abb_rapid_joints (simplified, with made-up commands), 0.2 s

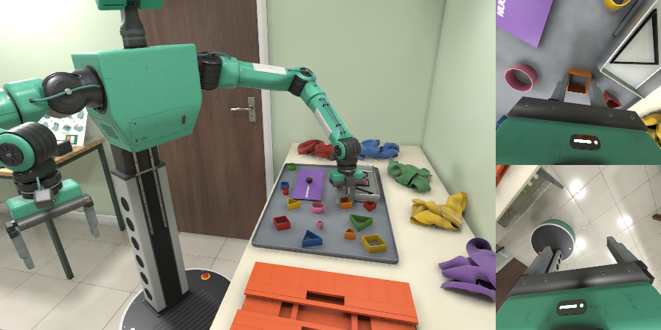R joints 14 86 -18 132 -95 90 -137, 382 -409 280, 0 0 -100, 0 -100 0, 110. L joints 66 63 -100 87 79 -58 -13, 540 468 30, 0 0 -100, 66 75 0, 40. Torso joints 761. Base. Camera 1008 -503 640, -65 65 -39, 73 69 -7
T_ROB_R: MoveAbsJ [13.9,86.2,-17.8,132.3,-95.4,89.5,-136.7], v10, fine, tool0;
T_ROB_R: g_MoveTo 110.0;
T_ROB_L: MoveAbsJ [66.2,63.0,-100.3,86.9,79.4,-57.8,-13.2], v10, fine, tool0;
T_ROB_L: g_MoveTo 40.4;
Set_torso [761.5];
Set_base [0.0,0.0,0.0];

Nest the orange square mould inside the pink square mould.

T_ROB_R: MoveAbsJ [13.8,86.3,-17.8,132.3,-95.3,89.4,-136.7], v10, fine, tool0;
T_ROB_L: MoveAbsJ [66.9,63.7,-100.1,88.0,79.4,-58.7,-12.9], v40, fine, tool0;
T_ROB_L: g_MoveTo 37.5;
Set_base [0.0,-0.1,0.0];
